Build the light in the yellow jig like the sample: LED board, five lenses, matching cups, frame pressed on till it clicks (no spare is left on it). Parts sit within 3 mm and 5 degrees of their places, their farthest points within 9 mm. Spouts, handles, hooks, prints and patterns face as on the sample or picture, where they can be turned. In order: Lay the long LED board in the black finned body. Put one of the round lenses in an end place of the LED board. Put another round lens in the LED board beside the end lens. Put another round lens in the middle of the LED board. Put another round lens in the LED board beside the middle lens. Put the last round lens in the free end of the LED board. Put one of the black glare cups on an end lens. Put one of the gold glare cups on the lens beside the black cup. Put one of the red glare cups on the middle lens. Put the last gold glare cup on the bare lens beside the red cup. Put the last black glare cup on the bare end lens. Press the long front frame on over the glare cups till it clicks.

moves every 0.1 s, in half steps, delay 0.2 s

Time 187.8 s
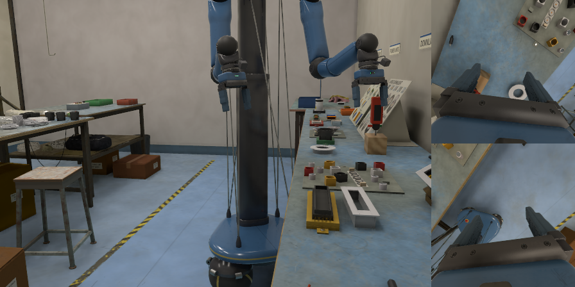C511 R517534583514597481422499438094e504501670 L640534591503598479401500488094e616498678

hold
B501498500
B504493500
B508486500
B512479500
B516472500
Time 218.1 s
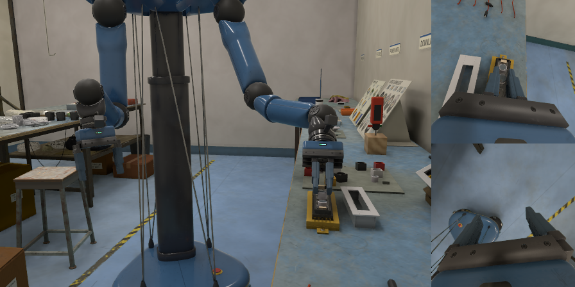C511 R419568492514597481421499438094e407536579 L558568450481562424403500524019e534520567

hold
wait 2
L500502502
L500504500
L500506500
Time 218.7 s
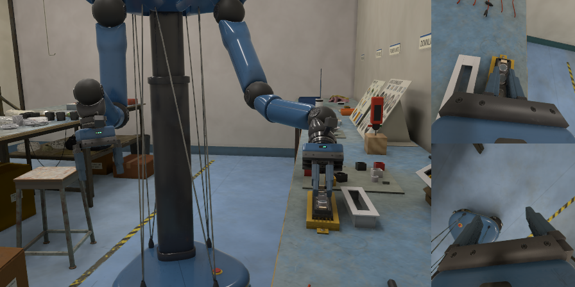C511 R419568492514597481421499438094e407536579 L558569450481562424403500524019e534520566

L500504500
L500504500
L500504500
hold
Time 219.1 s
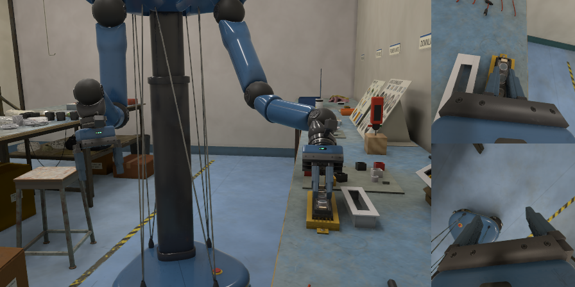C511 R419568492514597481421499438094e407536579 L558570450481562424403500524019e534520566

L500502500
hold
L500500502
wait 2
L500500500500500500512
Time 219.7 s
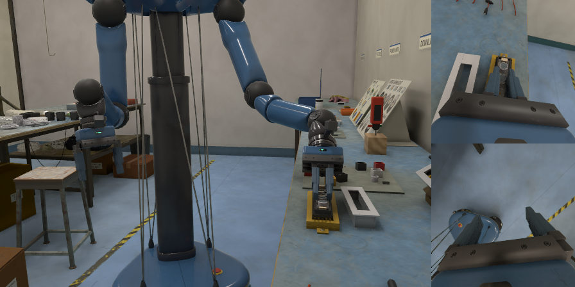C511 R419568492514597481421499438094e407536579 L558571450481562424403500524019e534520566

hold
hold
hold
hold
hold
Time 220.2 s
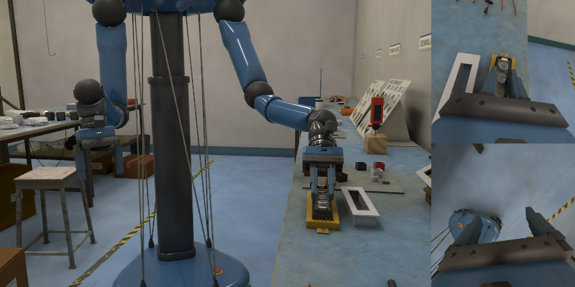C511 R419568492514597481421499438094e407536579 L558571450481562424403500524031e534520566

L500496502
L505484506
L511472513
L529468531
L548470551
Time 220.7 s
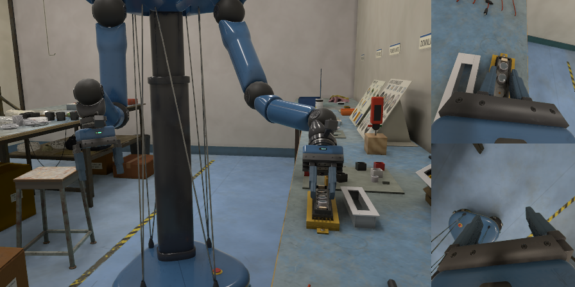C511 R419568492514597481421499438094e407536579 L558568451481562424403500524031e534521567

L561480568
L570492577498502500500
L573498581
L573500581
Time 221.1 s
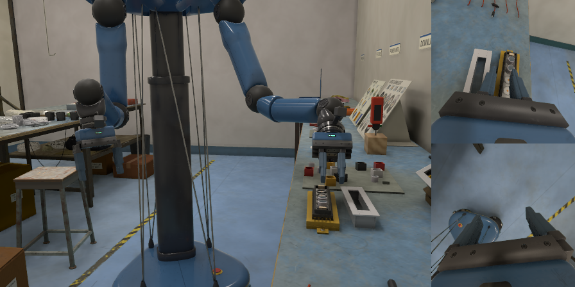C511 R419568492514597481421499438094e407536579 L570563464481562423403500524031e537525576

L573500579498500500500
L573500579
L573500579
L573498579
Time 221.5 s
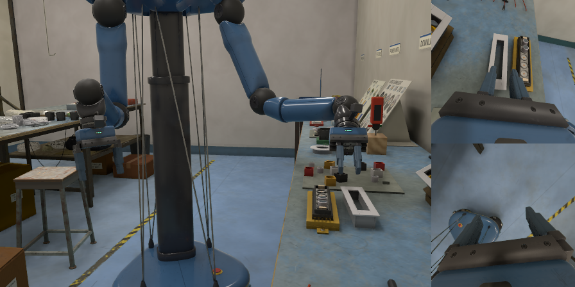C511 R419568492514597481421499438094e407536579 L586563482481560423403500525031e541526584

L573500581498500502500
L570502577
L564510570
L554518559
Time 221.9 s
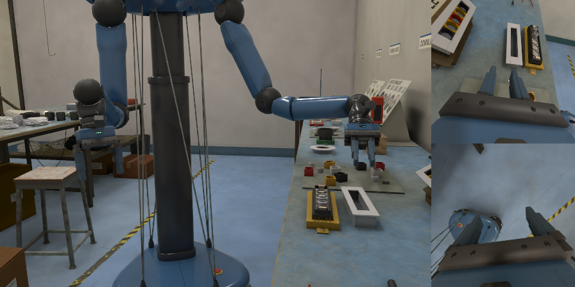C511 R419568492514597481421499438094e407536579 L603563500480559422403500525031e548525590

L539526542500500500500
L523532528
L514528515
L505522506
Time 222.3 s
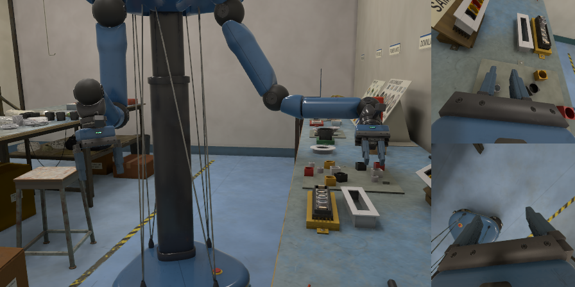C511 R420568492514597481421499438094e407536579 L613568511480559422403500525031e554523592

L502514502
L502508500
hold
hold
